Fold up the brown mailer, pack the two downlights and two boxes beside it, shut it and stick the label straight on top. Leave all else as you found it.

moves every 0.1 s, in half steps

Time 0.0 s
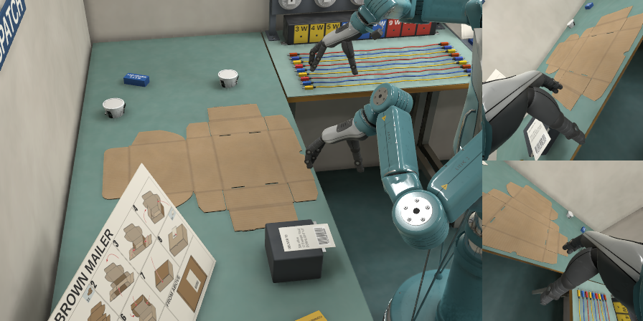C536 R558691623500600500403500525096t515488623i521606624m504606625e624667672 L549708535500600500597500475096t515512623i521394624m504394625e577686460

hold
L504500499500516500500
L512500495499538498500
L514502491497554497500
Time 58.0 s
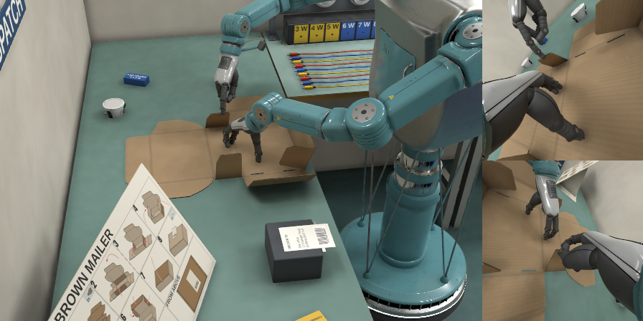C536 R483724640509600500450505414000t533578594i528606623m506540564e538670714 L497742600499600501569501427096t517508623i521394624m503400627e566680534

R470498532465536475500 L589480523t499502500m501504500
R463508536463536475500 L581498521t498503500m500492498
R459514535463536475500i500501500 L542518512t498503500m500489498
R462520530465536475500 L510524502t499503499
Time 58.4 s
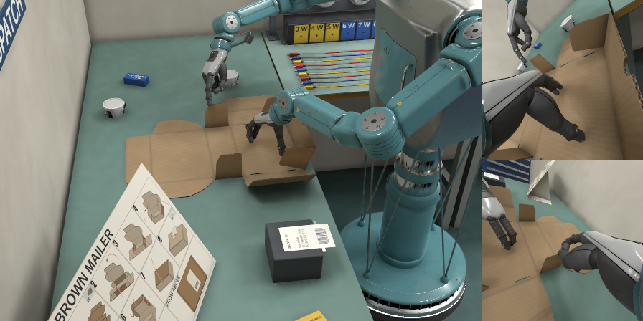C536 R477724646523592469429495430000t533578594i529610622m506540564e541673717 L512741603499600500569500428096t516511623i521394624m504398626e571682528

R470534524465536473500 L500520500t499502500m500496499
R481550510465536475500 L500514500t500501500
R498566491465536475500 L500520500m500497500
R511570472465538475500e526554486 L502522499
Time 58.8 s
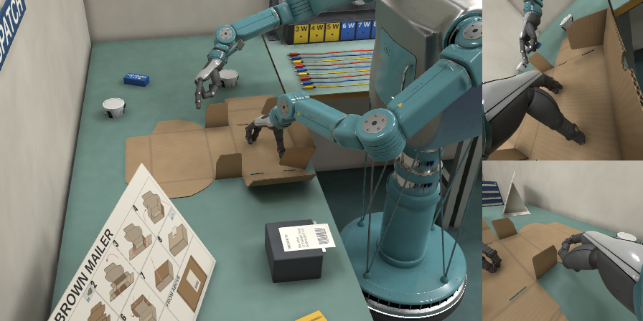C536 R473733647527575440412494453000t533578594i529610622m506540564e545682713 L512743604498600501569502428096t515513623i521394624m504397625e571683528

R516564450465538475500e529554482 L502526499
R514548450472530479500 L502528499m500495500
R507524471484514488500
R500506492 Lm500493501
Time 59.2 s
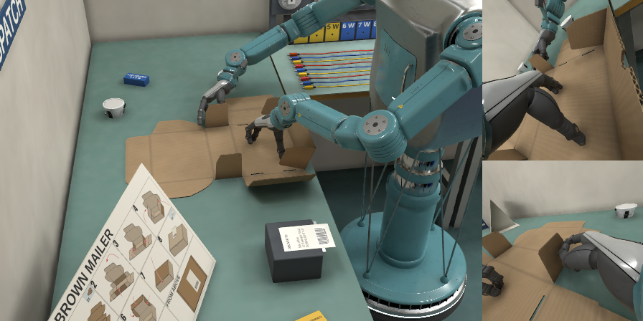C536 R476742637523557421404500473000t533578594i529610622m506540564e549691710 L512743604497600502569503428096t515514623i521394624m504397624e572684528

R498502500500500500500 Lm500492501
Lt500498501
Lm500491501
R504502501 Lt500497501m500490501
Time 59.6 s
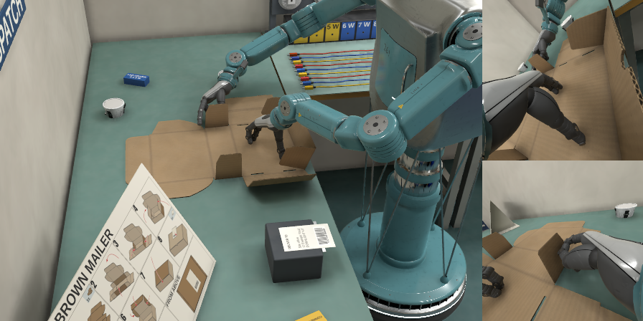C536 R476742637522557421404500473000t533578594i529610622m506540564e549691710 L512743604497600502569504428096t515513623i521394624m504397625e572684528

R514502501 Lm500489500
R522498503496502499500
R522486501491506496500 Lm499488499
R527474498483508492500
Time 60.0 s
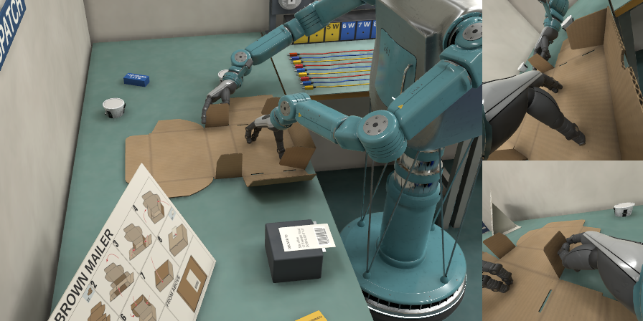C536 R480740638521555419403500475000t533578594i529612621m506540564e553691714 L512743604497600502569503428096t515514623i521394624m504391625e572684528

R534466496478512489500i500499500
R542460498475514486500i501496501 Lt501496501m500497500
R552460498475512484500 L503526497m500499501
R558464497475510484500i501494502 Lm500502501
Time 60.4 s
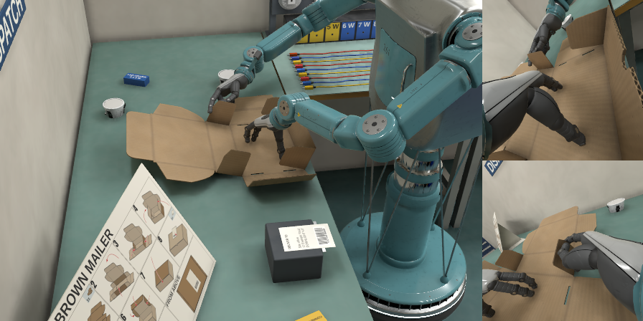C536 R488731637517539409401506484000t533578594i530616618m506540564e560691722 L511743604498600501569503428096t515514622i521394624m504386624e571684528

R564472499476510482500 Lt501494502m500504502
R567482504478506482500i499493503 Lm500505502
R566492510485498484500i498492504 Lm500506502
R561500512491492486500i497491504 Lt501493502m500508502
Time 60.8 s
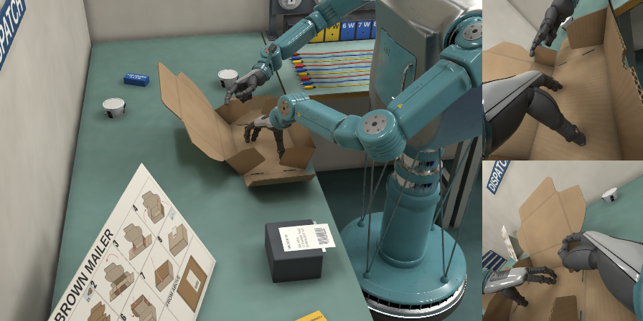C536 R501725637516523404402515487000t533578594i532615619m506540564e571690729 L511743604498600502569503428096t515514622i521394624m504386624e571684528

R554510513493488486500i496491504 Lm500509502
R547518511495490486500i495490504 Lt501492502m500510502
R539522509496492489500i495491504 Lt501491503m500512503
R531522507 Lm500513503
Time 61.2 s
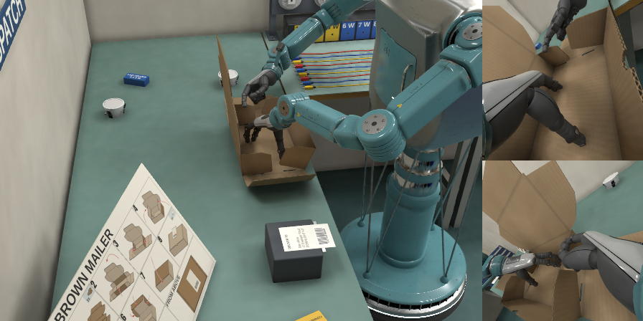C536 R512727640524518405405522480000t533578594i530606623m506540564e576690732 L511743604498600501569503428096t515515622i521394624m504387624e571684528

R522524503499498496500i496496501 Lt501490503m501514503
R512522501i496498500 Lt501490503m501515503
Ri495501499 Lt501490503m501517503
Lt501489503m501518503
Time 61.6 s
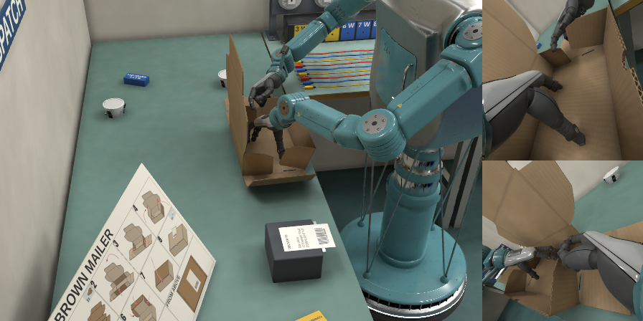C536 R515730640525517405405522479000t533578594i530599624m506540564e579692731 L511743604498600501569502428096t515514622i521394624m503388624e571684529

Ri495505499 Lm501518503
Ri495507498 Lt501488503m501518503
Ri494508498 L505516495t501486503i500508501m501514502
Ri494510497 L504478491t500484502i500514501m501514501
Ri494511497 L503434488t500483501i500515501m500515501
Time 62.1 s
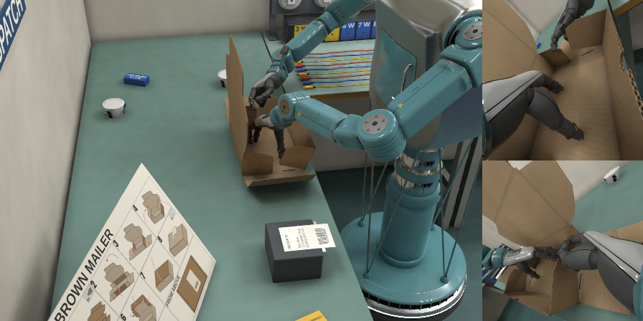C536 R515730640525517405405522478000t533578594i529599624m506540564e579692731 L512742603499600500569501428087t515503625i521403625m504400625e571683527

Ri493513496 L498394491t500489500i500513500m500511500e484446473
Ri493514496 L501388486502502500500t500490500i500513500m500512500e487440468
Ri493515495 L505402462506508501500t500488500i500512500m500512500
Ri493516494 L511428435507512504500t500489500i500505500m500512500
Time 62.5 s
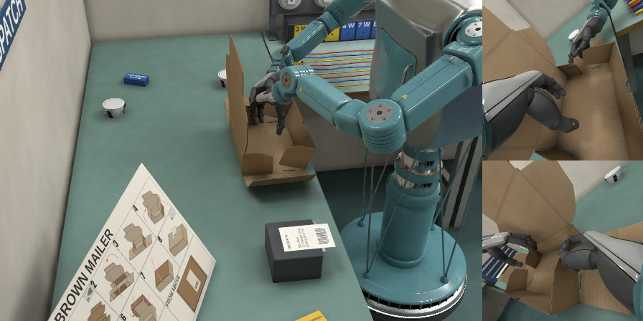C536 R516729640526517405405522478000t533578594i529602624m506540564e580692731 L513720599498600502567502426056t515489625i521420625m504415625e570672519

Ri493517493 L518462408509514504500t500497500i500505500m500506500
Ri493518493 L520492390509514504500t500498500m500505500
Ri492516494 L522504382509512506500t500494499i500505499m500503499
Ri492515493 L522506382509512506500t502477495i499514497m500508498
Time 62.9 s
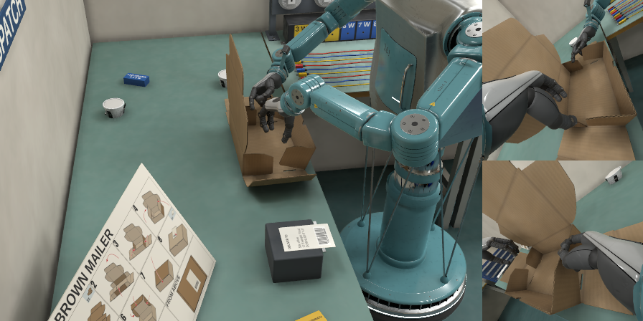C536 R516729640526517405405521478000t533578594i530607623m506540564e580692731 L518715577494599509560511420043t515482624i521425625m504423625e584669502

Ri491517492 L524506382507514504500t500498500i500501500m500501500
Ri491517491 L522506382507514504500t499506501i500496501m500500501
Ri491515493 L522506382509514506500t499511502m500498501
Ri491515492 L522510384509514506500
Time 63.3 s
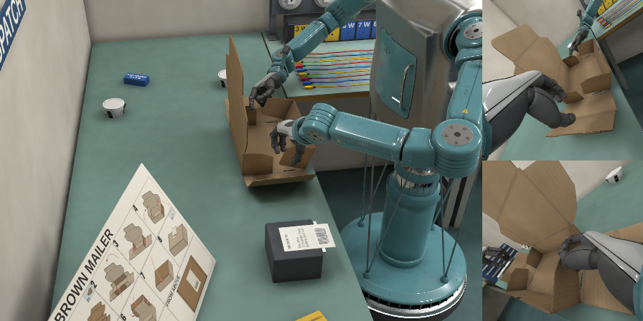C536 R516729640526517405405521478000t533578594i529607623m506540564e580692731 L523715552491598516551518416039t515480624i521426625m504425625e601668492

Ri491516492 L520522390507512506500e545496482
Ri490517491 L517538403505512503500
Ri490518491 L509564445503508503500
L501576486
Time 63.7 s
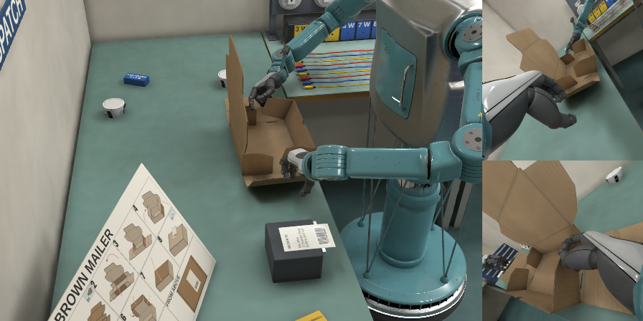C536 R516729639526517405405521478000t533578594i529607622m506540564e580692731 L527723532489597522543525413041t515481625i521426625m504425625e608670490

L497554503
Ri491518491
Ri490519491
Ri490519490
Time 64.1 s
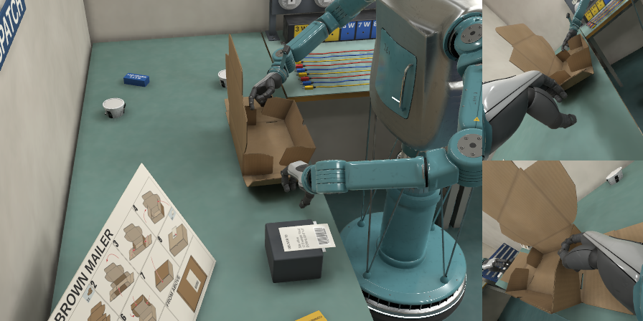C536 R516729639526517405405520477000t533578594i529609622m506540564e580692731 L527729533489597522543524413041t515481625i521426625m504425625e608673492

hold
Ri490518490
L496502501
hold
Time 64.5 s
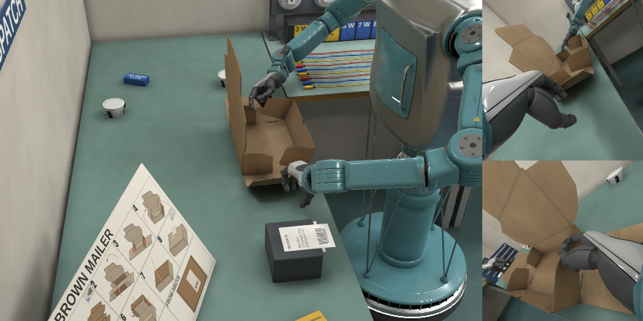C536 R516729639526517405405520477000t533578594i529610621m506540564e580692731 L527729533489597522543524413041t515481625i521426625m504425625e608673492

hold
L495502505
L491494520508502502500
L489486538513504505500
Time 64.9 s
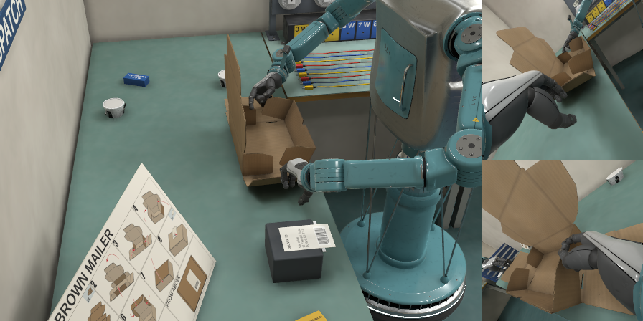C536 R516729639526517405405520477000t533578594i529610621m506540564e580692731 L526728536488596525542528414041t515481625i521426625m504425625e607673492

Ri489517490 L487478554517506506500
L487474565517506508500
L483478570519506509500e487514511
L484486574520506509500e484522517
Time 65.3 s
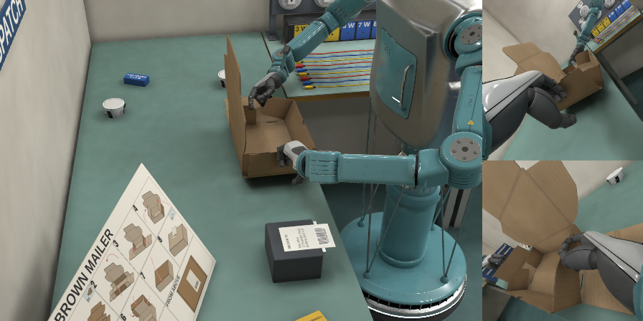C536 R516729639526517405405520477000t533578594i529609621m506540564e580692731 L524723550483591538536542417041t515481625i521425625m504425625e605676494

R488518507i489517491 L482496574524506510500e484532523
Ri489518491 L483504570526504510500
Ri489517491 L487514556526506510500m500499500
Ri489517491 L486522540528506511500i500498501
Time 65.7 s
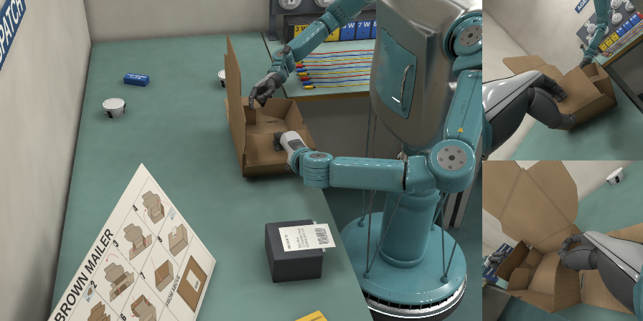C536 R516729639526517405405520477000t533578594i529610621m506540564e580692731 L521723564479580556529560425041t515481625i521426625m504425625e602684500

L481528528528506511500
L474530525525504508500
Ri488517491 L476520533517504506500
L484506541508506502500
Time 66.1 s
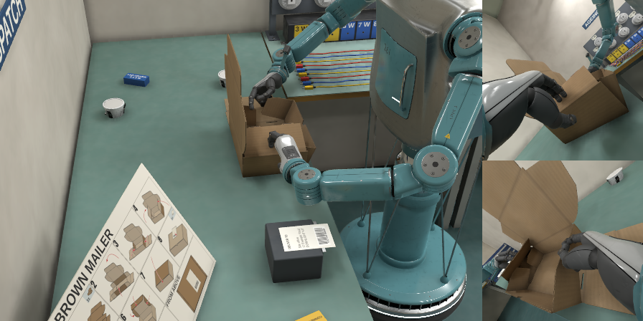C536 R516729639526517405405520477000t533578594i529610621m506540564e580692731 L517725571476568569522573436043t515481625i521423626m504425625e598694510

L490502543500506500500
L490502541494506499500i500502499
L490502533485506494500
L492506523475504492500e474472488
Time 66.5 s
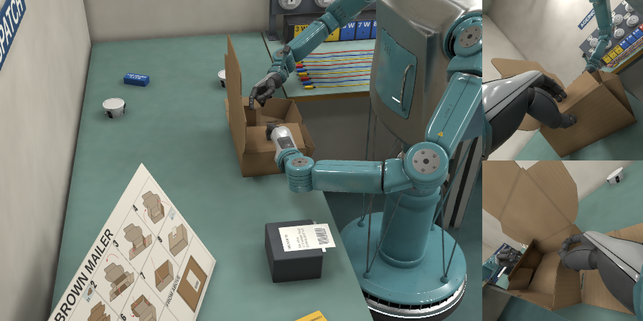C536 R516729639526517405405520477000t533578594i529611621m506540564e580692731 L516725578481573566521569430041t515482625i521425625m504425625e594694512

L494514515469506491500e475464484
R486514507 L495518511469506491500m500499501
R486502509 L496516509479504493500m500499502
R491486510 L497514505
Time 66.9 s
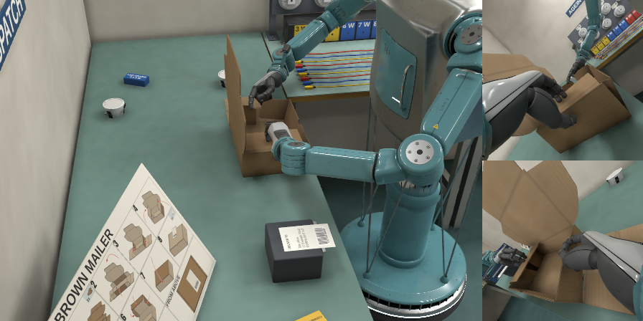C536 R516727640526517405405521478000t533578594i525613620m506540564e580691732 L516726580486583554521556420042t515482625i521425625m504426624e590687510

R518468512 Lm500498502
R549458512i493510493e530454540 Lm500498502
R579466515i502497502
R592488518i508489506 Lt500498499
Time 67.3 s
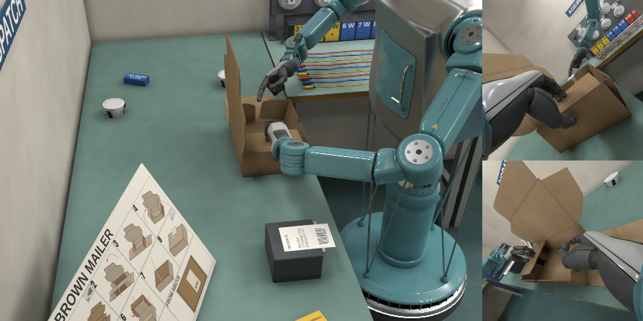C536 R528720642525518405405524479000t533578594i519623615m506540564e586683739 L516726580486583554521556420042t515482625i521425625m504425625e590687510

R583512516i509488507e580500509 Lm499498502
R557526512i506490505e567518493
R516530504i504494503e526522488
R480526497e489524485
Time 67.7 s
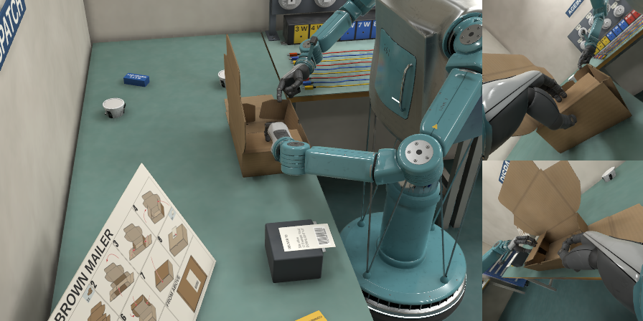C536 R537725644525517405405524479000t533578594i528611621m506540564e598684739 L516726580486583554521556420042t515482624i521425625m504424625e590687510

R464522496 Lt499498500m500499502
R468518496
R482520498 Lt500498501
R494522501 L500506502496500499500t500498501
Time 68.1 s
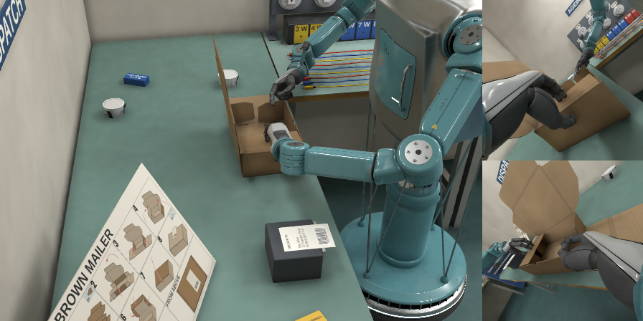C536 R532728643525517405405523479000t533578594i532609622m506540564e595689736 L516727580486584553521555419043t515482624i521425625m504423627e589687510

R498518501i497502499 L499508506483500494500m500502500
Ri497502499 L498510510467500490500
Ri493502499 L497516512462500489500m501502500
R500510502 L498522510462500487500m501501500
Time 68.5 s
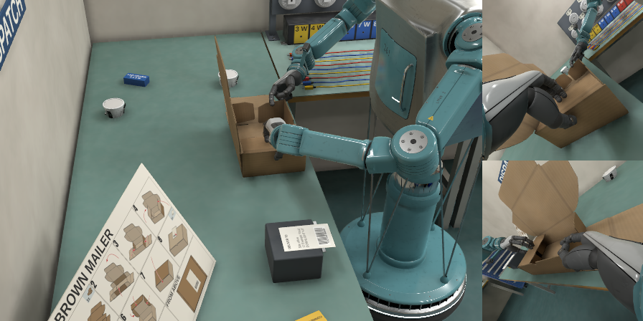C536 R532729643525517405405522479000t533578594i534608621m506540564e595690735 L515727581490593535524537410043t515483625i521425625m504425625e585681508

Ri492503499 L499524506474500490500t500496500
Ri491503499 Lt500496499
Ri490503499 Lt500495499m500498503
hold
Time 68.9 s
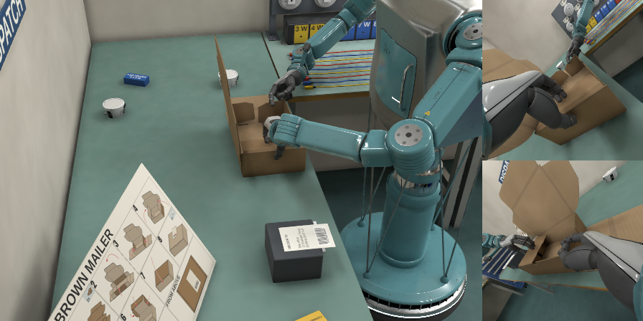C536 R532729643525517405405521479000t533578594i532609621m506540564e595690735 L515727581491595529524530408042t515483625i521425625m504426623e582678509

Ri492502500 L502522499497502495500m500497504
Ri491502500 L503518495513502499500t500495499
L505512489532500505500e531538501
Ri490503499 L505506487541500508500
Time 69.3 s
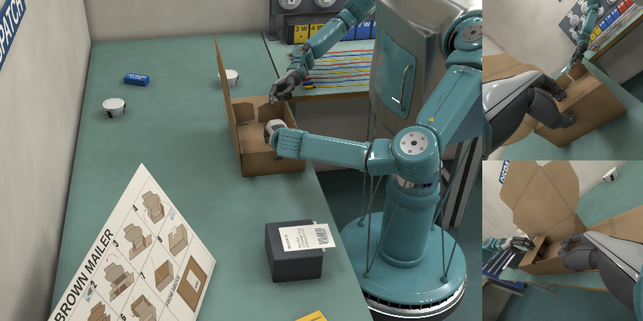C536 R532729643525517405404521479000t533578594i532608622m506540564e595690735 L516727580488589544522545414042t514480624i521425625m504422627e586682508

L503500486543500510500m500501501
Ri489504499 L504498484545500511500t501498500
L504496484543500510500t502498500m500504499
Ri488503498 L500498490527500507500
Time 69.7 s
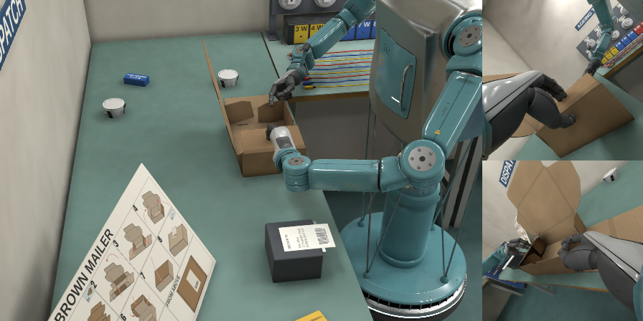C536 R532729643525517405404520479000t533578594i531610622m506540564e596690735 L516725578482571569518571432041t515480624i521425625m504423627e592692512

Ri488503498 Lm500504498
Ri488503498 L498502500t502499500
Ri489503499 Lt501499500
Lm500502499
Ri489502499 L497502505
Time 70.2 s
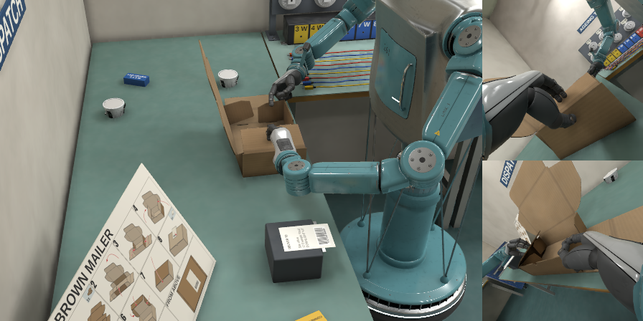C536 R532728643525517405404520479000t533578594i529610621m506540564e596690735 L516725578482569570518572433040t515481624i521425625m504425626e593693513

L498502510498500500500t501499500
L497506512488500497500m499502499
L495510511477500492500t501499500
L495512513471500491500e482468481
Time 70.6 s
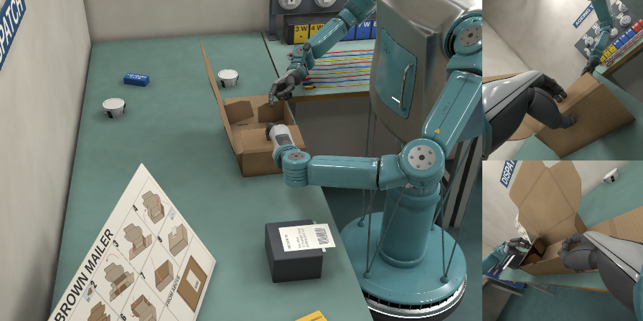C536 R532728643525518405404520479000t533578594i529610621m506540564e596690735 L516725579484577562519564426041t515482624i521425625m504427623e592691512

L495518513467500490500m500500501
Ri489501499 L495522513464500489500m500499502
L494526515460500488500i500500501m500498503
L496532518458500486500t500498500m499496504
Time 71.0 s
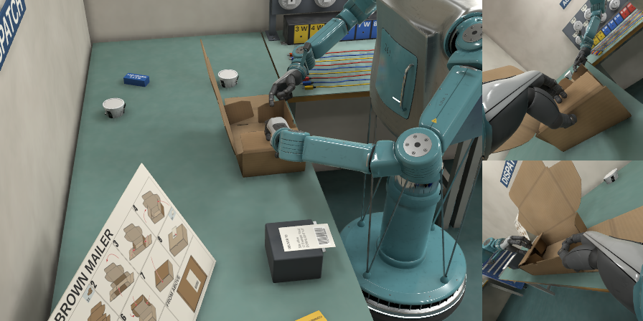C536 R532728643525518405404520479000t533578594i528611621m506540564e596690735 L516724580488590542522544413038t516481624i521427624m504430622e587682508

Ri490501499 L496540518458500486500t499499500
L497544514470500489500t499500500i500497501m499493504
Ri490500500 Li499495502m500492504
L499548506489500495500i499493502m500491504
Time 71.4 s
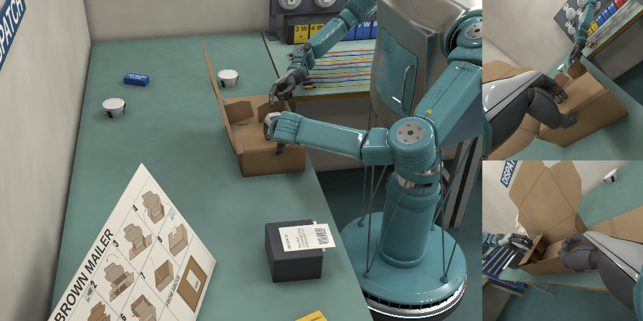C536 R532728643525518405404520479000t533578594i528611621m506540564e596690735 L515724581492595531524532408037t515482624i522430624m504429623e582676508

Li499492503m500490505
L501548506493500496500i499491503m500489505
L502544500508500500500
Ri491499500 L503540497526500504500i499490502m500488504
